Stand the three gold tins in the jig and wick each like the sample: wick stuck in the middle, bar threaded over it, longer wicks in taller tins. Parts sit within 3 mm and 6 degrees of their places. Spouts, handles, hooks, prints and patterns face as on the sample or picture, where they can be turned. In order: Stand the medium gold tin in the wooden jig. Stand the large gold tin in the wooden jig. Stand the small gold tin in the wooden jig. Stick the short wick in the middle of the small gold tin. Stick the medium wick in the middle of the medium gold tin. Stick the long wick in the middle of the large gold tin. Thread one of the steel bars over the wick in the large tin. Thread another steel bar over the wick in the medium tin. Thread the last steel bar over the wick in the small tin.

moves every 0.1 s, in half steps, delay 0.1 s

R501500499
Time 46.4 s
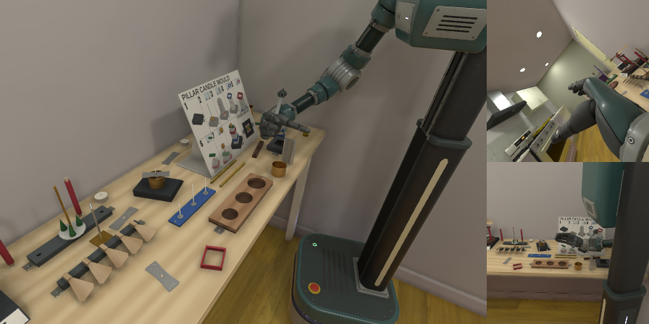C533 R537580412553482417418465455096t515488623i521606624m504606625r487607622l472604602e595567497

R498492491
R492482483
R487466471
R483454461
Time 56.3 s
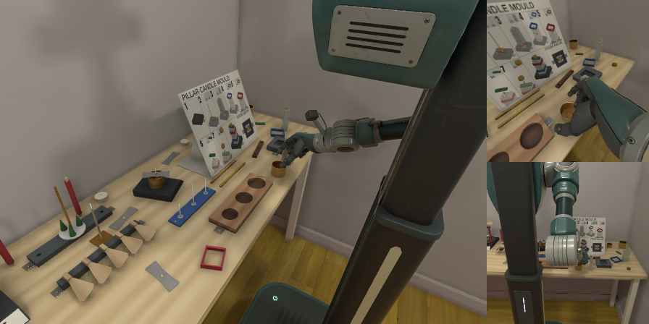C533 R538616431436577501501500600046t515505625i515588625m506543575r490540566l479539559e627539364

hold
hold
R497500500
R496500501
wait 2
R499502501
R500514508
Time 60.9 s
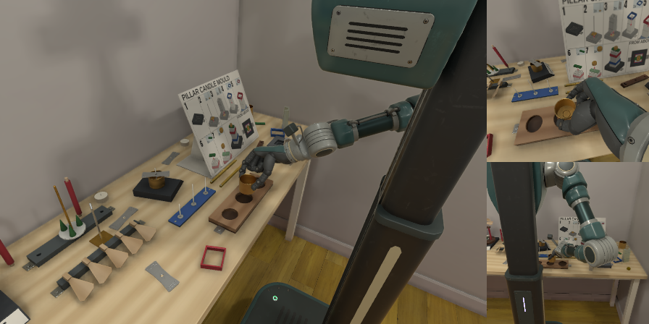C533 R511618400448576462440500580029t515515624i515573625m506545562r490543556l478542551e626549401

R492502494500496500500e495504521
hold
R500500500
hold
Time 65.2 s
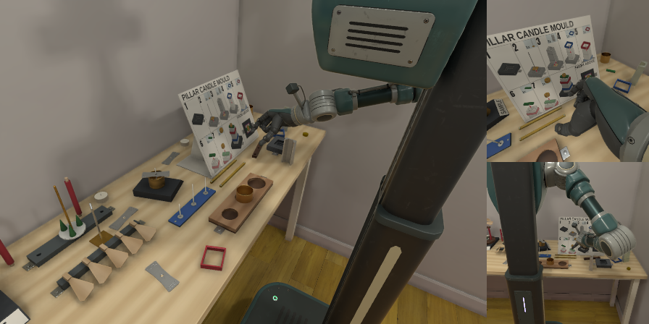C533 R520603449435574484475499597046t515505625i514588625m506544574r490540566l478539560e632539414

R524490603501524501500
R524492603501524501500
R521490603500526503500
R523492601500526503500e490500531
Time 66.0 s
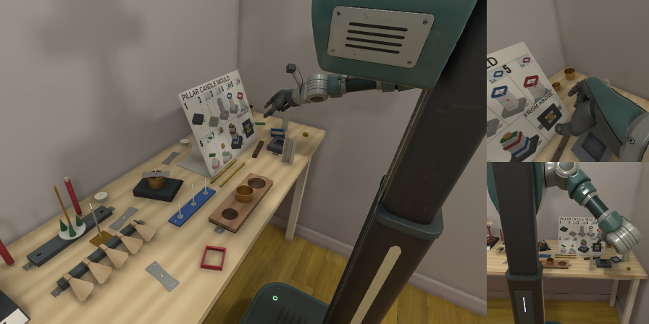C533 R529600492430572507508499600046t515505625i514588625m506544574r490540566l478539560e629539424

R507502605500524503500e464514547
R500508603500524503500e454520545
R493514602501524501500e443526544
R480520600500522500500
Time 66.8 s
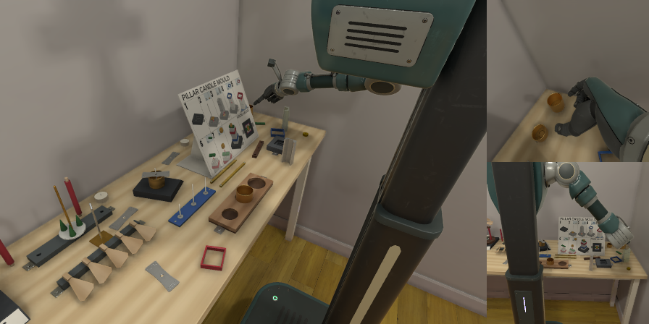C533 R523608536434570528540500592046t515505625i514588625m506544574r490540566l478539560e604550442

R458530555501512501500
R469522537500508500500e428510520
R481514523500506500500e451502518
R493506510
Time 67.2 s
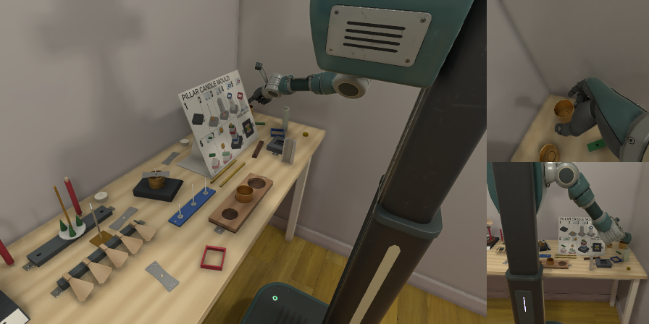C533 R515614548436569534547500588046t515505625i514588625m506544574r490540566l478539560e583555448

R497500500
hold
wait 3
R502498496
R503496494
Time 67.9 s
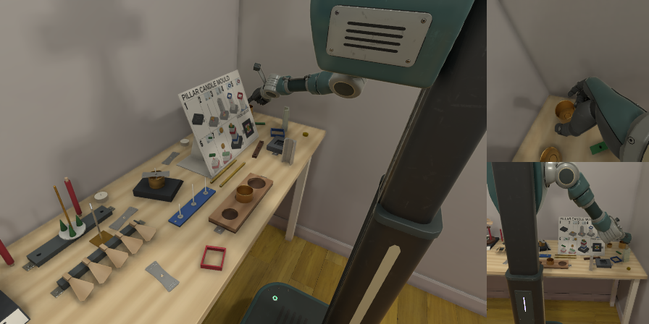C533 R515614549436569534547500588046t515505625i514588625m506544574r490540566l478539560e582555448

hold
hold
R501498499
hold
R498502504
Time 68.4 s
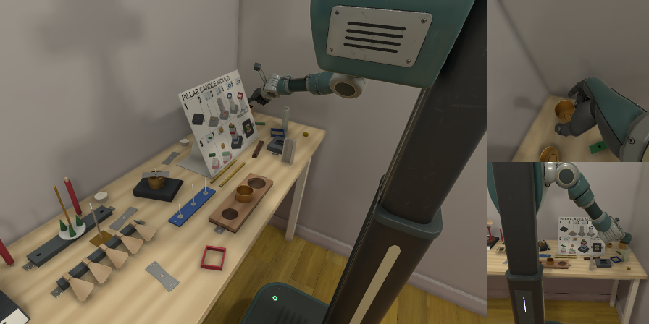C533 R515614549436569534547500588046t515505625i514588625m506544574r490540566l478539560e583555448

R497512514
R494524520
R495532515
R497532506t500504500i500496500
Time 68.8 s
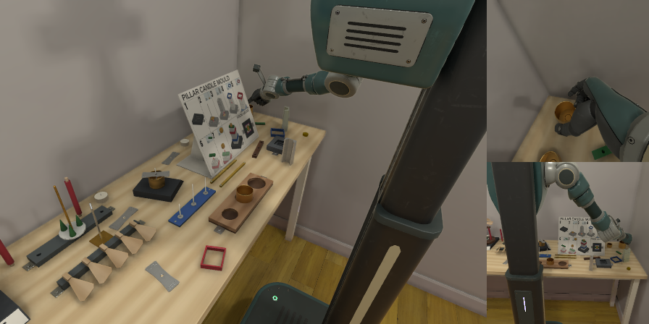C533 R514618552436569534547500588046t515505625i514588625m506544574r490540566l478539560e575555450

R501526499
R502516496t500504500i500496500
Rt500503500i500495500
R500500497t500503500
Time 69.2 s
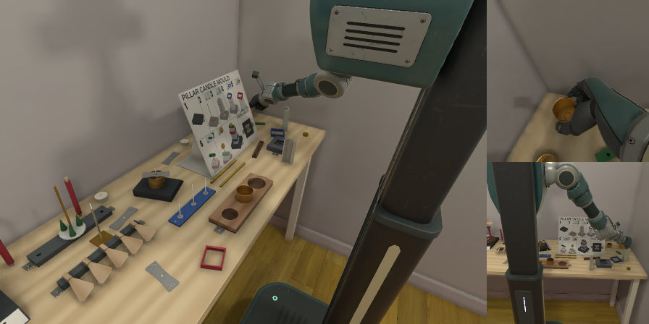C533 R514623553436569534547500588041t515509625i515585625m506544574r490540566l478539560e571556449

Rt500503500i500495500
Rt500503500i500495500
Rt500503500i500495500
Rt501501500i501498500
Rt501506499i501494499m500500498r500500499l500500499
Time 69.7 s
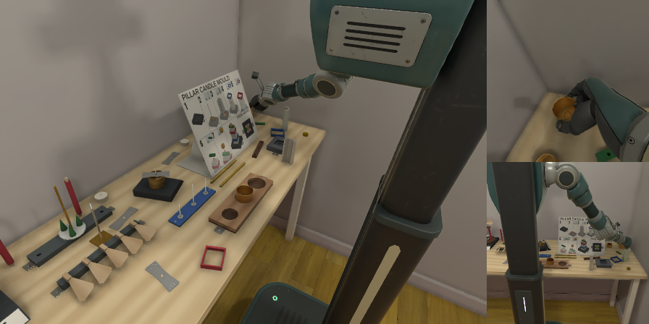C533 R514624553436569534547500588035t515512625i514579626m506544574r490540566l478539560e571556449

Rt501510499i501490499m500500497r500500497l501500497
Rt500512499i501489499m500500497
Rt500513499i501488499m500500497r500500497l501501497
R499486496i501488498m500500497r500500497l501501497
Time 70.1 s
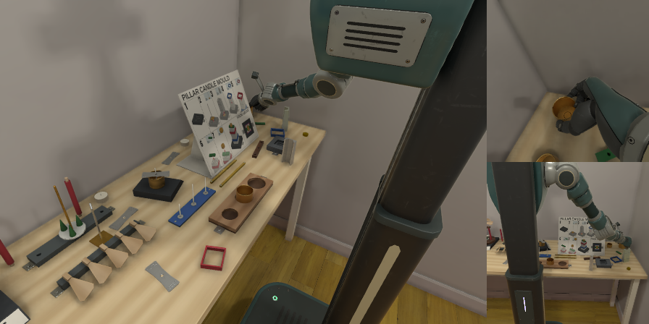C533 R514624553436569534547500588033t515512624i515578625m506544572r490540564l479539557e571556449

R496468493m500500497
R502450482500498500500m500500497r500500497l500500498
R513434464500496500500e586484499
R531432445500492500500m500500497r500501497l500500498
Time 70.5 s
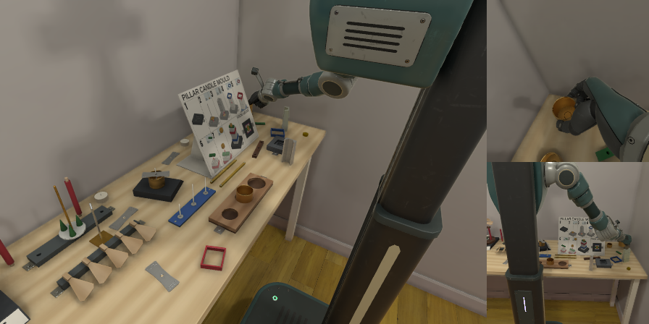C533 R514618551436569534547500588033t515513624i515577625m506544568r490540560l479540554e577556449

R545440431500490500500
R556448424500488500500m500500497r500501498l500501498
R558452422500486500500
R553458419501486501500e600452467
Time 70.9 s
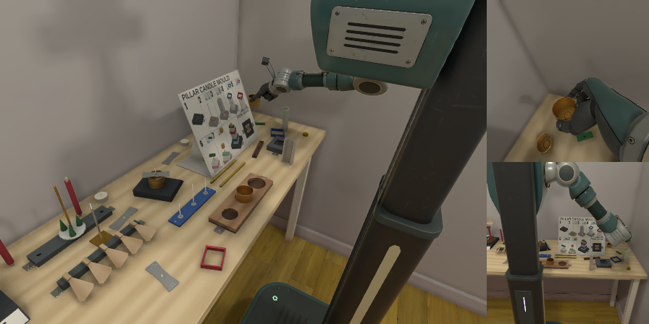C533 R522605538435570530541500591033t515513624i515577625m506544565r490541558l479540552e601550445

R546462414501484501500m500501499r499501499l500501499e589454464
R534470407500482500500e578460458
R523476400500480500500e566466453
R513484399500478500500r500502499e554470453
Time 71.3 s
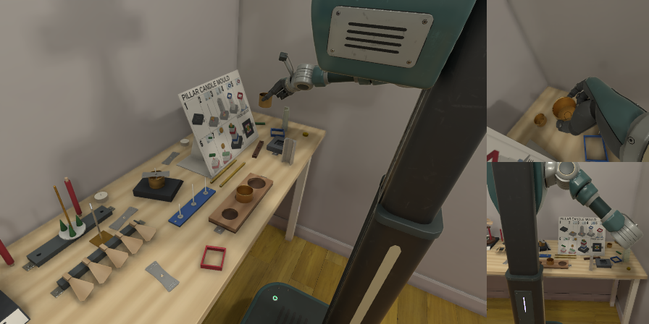C533 R532598519432570522530500595034t515513624i515577625m506545563r490542556l478541551e620541437

R503490397499476501500e546474455
R494494399500476503500e537480458
R487498398501474501500
R482500397500474500500
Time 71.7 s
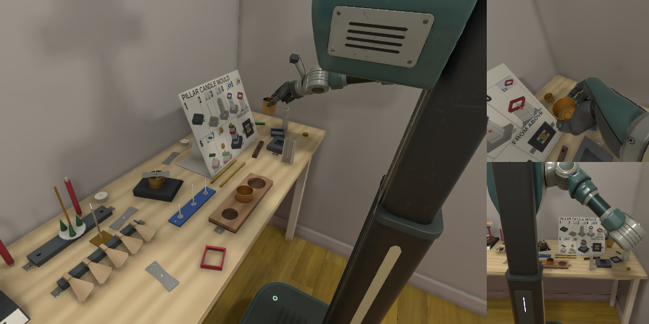C533 R532595495428569509512500599034t515513624i515577625m506545563r490543556l478542551e632535424

R477502399500474500500
R477506401500474500500e515492472
R477508399500474500500e514492477
R477510399500476500500e511494476
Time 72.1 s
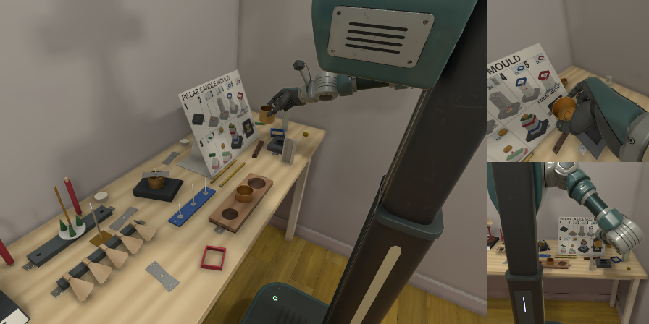C533 R528596473428570495493500600034t515513624i515577625m506545563r490543556l478542551e635534417

R477510399500476500500
R479514400500474500500
R479516400500474500500
R480522401500476500500
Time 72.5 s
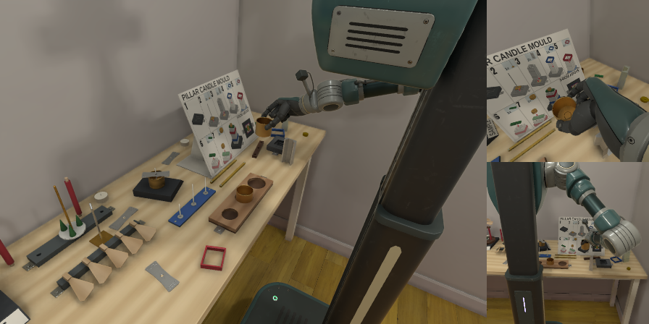C533 R524599450431570483475499597034t515513624i515577625m506545563r490543556l478542551e636535411

R483526402500476500500
R486532405500476500500
R488538408500476500500
R488544419499478499500
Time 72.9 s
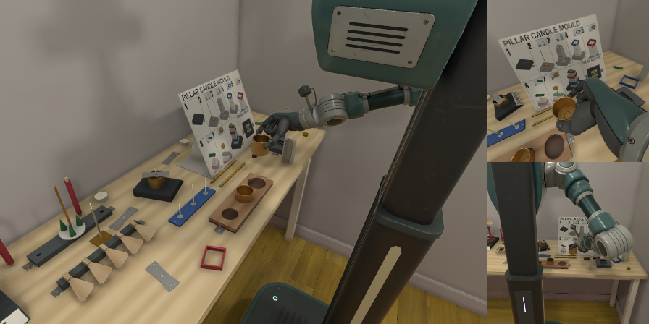C533 R521605429434570471459499591034t515513624i515577625m506545563r490543556l478542551e635538404

R490546436499484499500
R495544459500490500500
R497536479500494500500
R498524491
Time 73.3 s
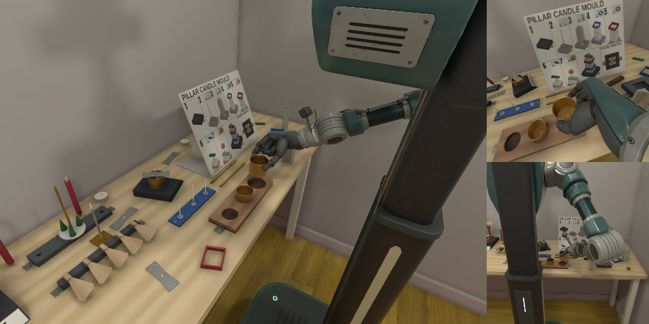C533 R520614417438570464449499586034t515513624i515577625m506545563r490543556l478542551e632542399

hold
hold
hold
hold
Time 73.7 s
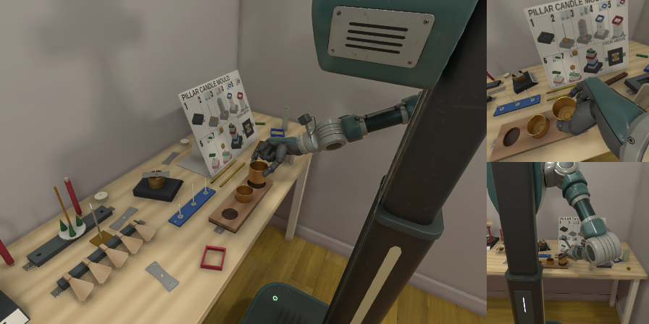C533 R520616417438570464449499586034t515513624i515577625m506545563r490543556l478542551e632543399

hold
R497502503
hold
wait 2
R499512499
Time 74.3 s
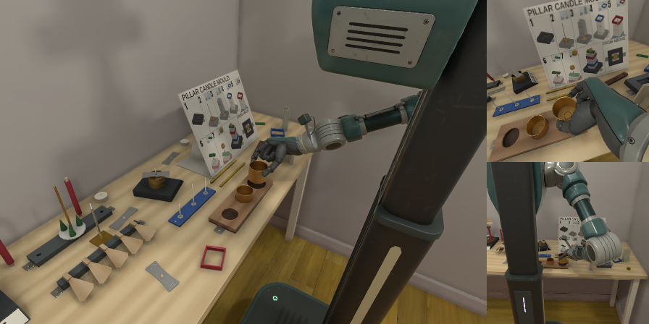C533 R520616417438570464449500586034t515513624i515577625m506545563r490543556l478542551e632543400

R499522499497500500500
R499524499
R499520499
R497520497
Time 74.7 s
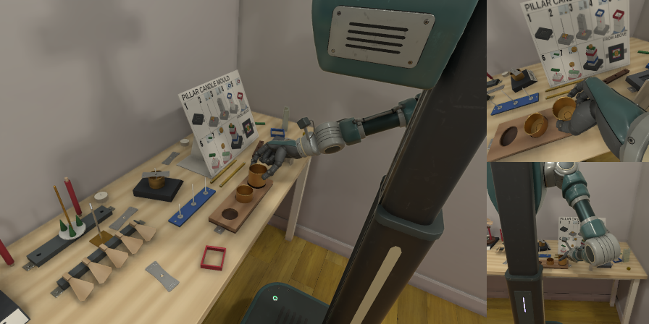C533 R520620417438569463449501586034t515513624i515577625m506545563r490543556l478542551e630545398

R499518499
R499512499
hold
hold
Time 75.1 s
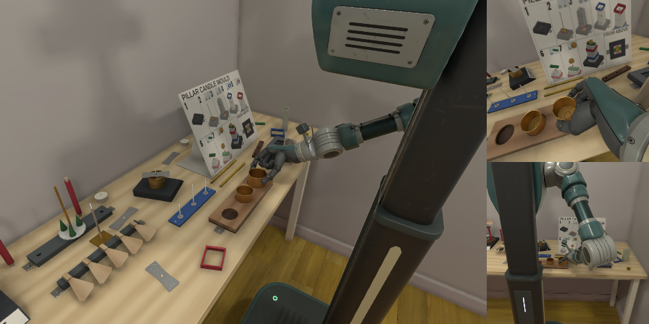C533 R520623417438569463449501586034t515513624i515577625m506545563r490543556l478542551e629546397

Rt500510499i501491499
Rt500503500i500497500
Rt500499500i500501500
Rt500498500i500501500
Rt500498500i500501500
Rt500498500i500502500
Rt500495500i500507500m500499502r500499501l500499501
Rt500495500i500508500m500499505r500499502
Rm500498507r500498506l500499504
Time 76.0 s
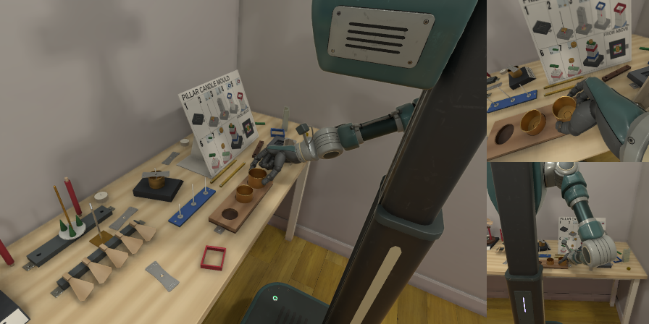C533 R520623417438569463449501586039t515509625i515582625m506545563r490543556l478541551e629546397

Rm500499507r500499504l501499504
Rm500500506r500498507l501499506
Rr500499505
Rr500499504l501499504
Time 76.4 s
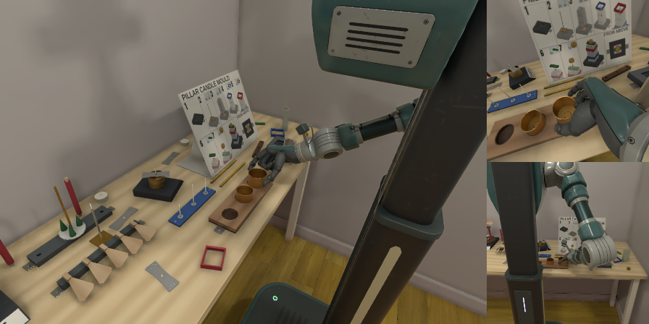C533 R520623417438569463449501586045t515505624i515588625m506543572r490541562l478540556e629546397

Rm500500501r500500502l500500502
hold
R500496500
R501478501
R504458504
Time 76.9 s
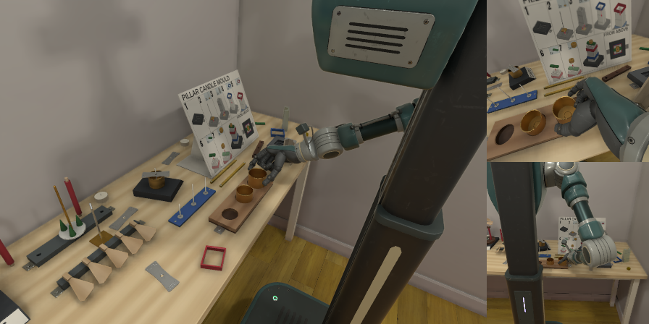C533 R520623417438569463449501586046t515505624i515588625m506543574r490540566l478539559e629546397

R507440526501502499500e528462545
R508430550501504499500t499502500i500497500e530454568
R508442577501504499500
R507460594501504499500t500506500i501493500m500500499r500500499l501500499
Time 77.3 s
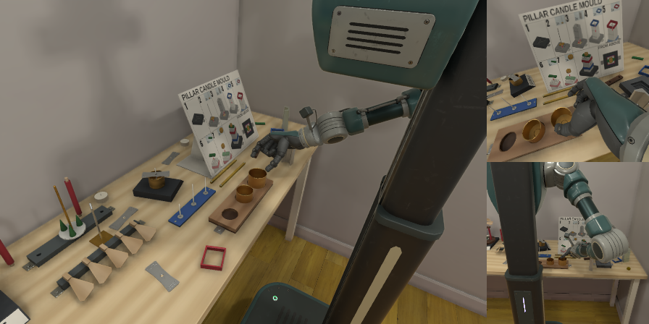C533 R522609424438570464450500587044t515506624i515586625m506543574r490540566l478539559e635537411

R507472605501506499500t500503500i500499500m500500501r499500500l501500500
R510480608500506497500t500504500i500496500m500500499r500500499
R514486607502506496500t500499500i500502500m500500501r500500501l500500501
R517486607503506497500t500499500
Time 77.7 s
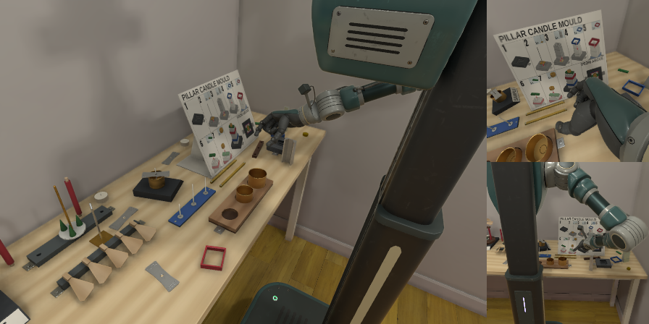C533 R524604447438571467454501589038t515510624i515582625m506543574r490540566l479539559e635529428

R520490607503506497500t500499500
R520492607501506499500
R520494607501506499500
R520494607503504497500
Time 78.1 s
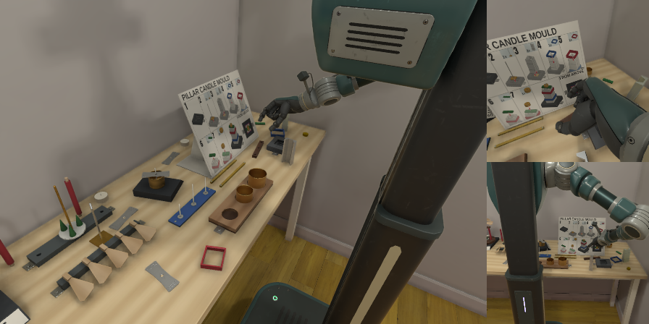C533 R527602468438572470457500590040t515509625i515584625m506543575r490540566l479539560e633523437

R520494607503504497500
R517496607501506499500
R511500607500506497500
R501504605502504496500
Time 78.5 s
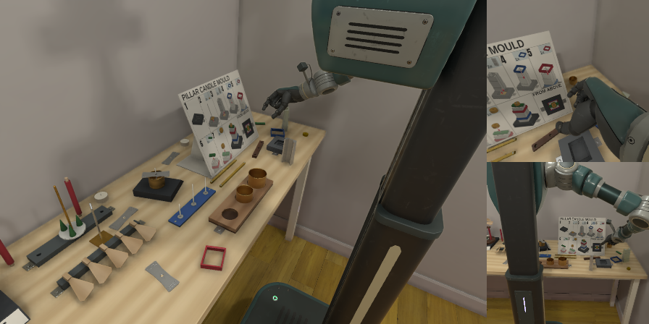C533 R532601491438573473460500592040t515509625i515584625m506543575r490540567l479539560e628518448

R484510601503504497500e443506553
R471514595501506499500e434518550
R456516579500506497500e430524545
R445518564503504497500
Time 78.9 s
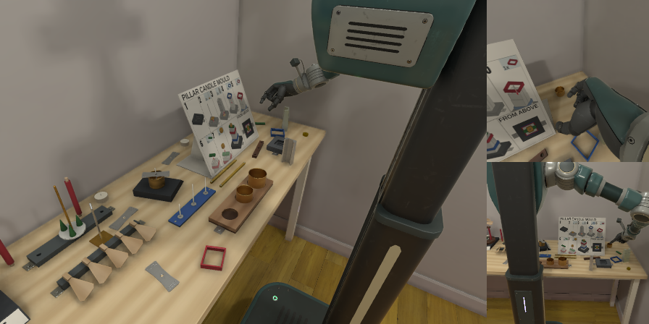C533 R529603513438574475463500593040t515509625i515584625m506543575r490540567l479539560e616518459

R436522551503504497500
R429524544
R425526539501502499500
R429532532501502499500
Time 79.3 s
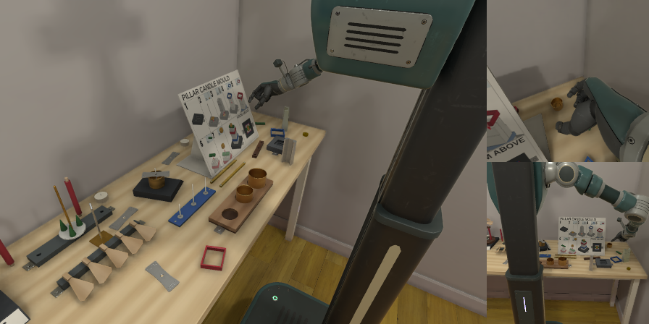C533 R517608526438575477466500594040t515509625i515584625m506543575r490540567l479539560e600524466

R438536524
R458536511501502499500
R480530502
R496516496
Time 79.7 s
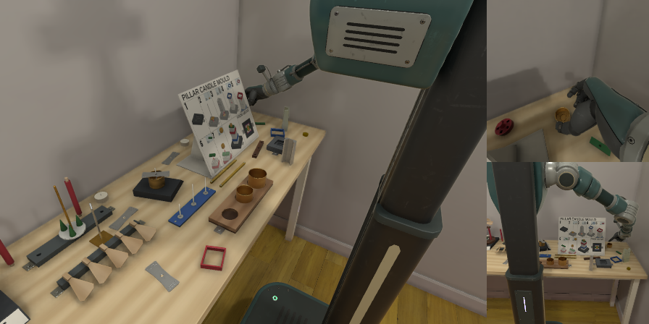C533 R504616532439576478467500594040t515509625i515584625m506543575r490540567l479539560e584533468

hold
hold
R500498497
R500500497
